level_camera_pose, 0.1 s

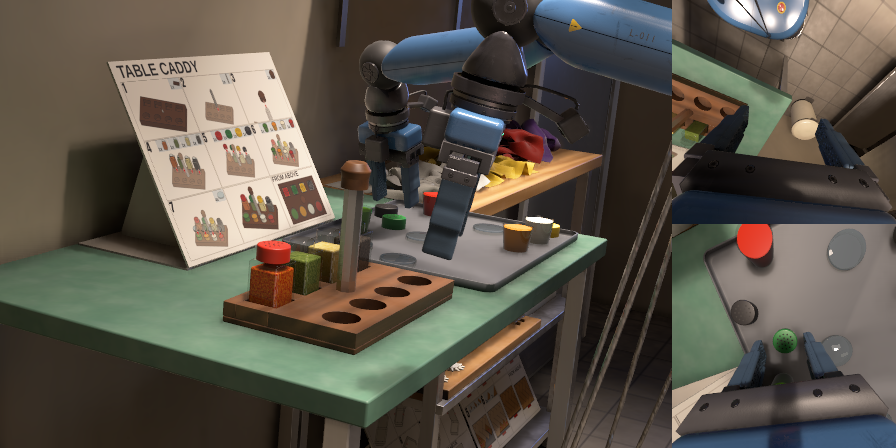R 127 363 1797, 18 96 23, 78 0 -63, 54. L 127 247 1061, -17 98 3, -20 0 -98, 94. Base. Camera 422, 2 23 97, 100 -8 0
R532591699518596523578500437054 L532562515483598503480500402094 B500500500

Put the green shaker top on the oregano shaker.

R531592699518596523578500438054
